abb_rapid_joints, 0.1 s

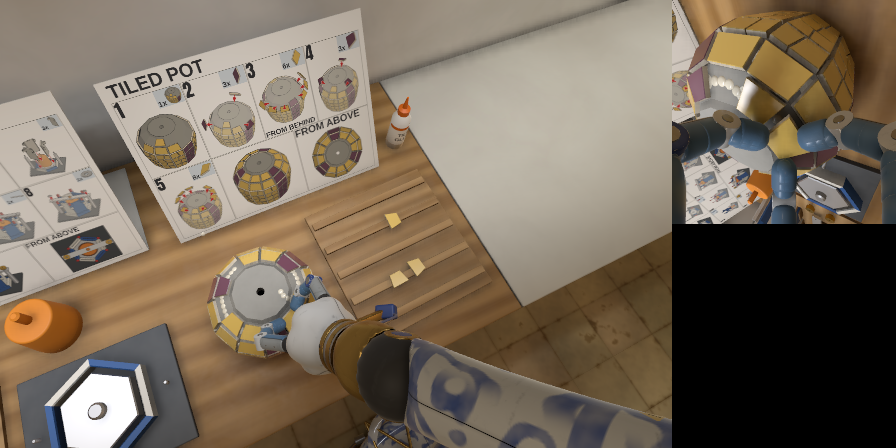R joints -22 10 9 131 -35 7 -80, 468 225 134, 50 24 -83, -74 62 -27, 22, tips 0 -20 133, 16 9 132, -16 9 133. Torso joints 484. Base. Camera 357 241 713, 34 -22 -91, -44 -90 5
MoveAbsJ [-22.0,9.8,9.0,130.7,-35.3,7.4,-80.2], vmax, fine, tool0;
g_MoveTo 22.1;
Set_thumb [0.0,-19.7,132.6];
Set_index [16.3,9.4,132.4];
Set_middle [-16.0,9.4,132.9];
Set_torso [483.5];
Set_base [0.0,0.0,0.0];

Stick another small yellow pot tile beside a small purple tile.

MoveAbsJ [-25.0,11.2,5.7,130.1,-37.9,6.4,-77.3], vmax, fine, tool0;
g_MoveTo 7.3;
Set_thumb [0.0,-15.3,130.2];
Set_index [10.2,6.0,128.6];
Set_middle [-8.2,5.4,128.2];
Set_base [0.0,-0.2,0.0];
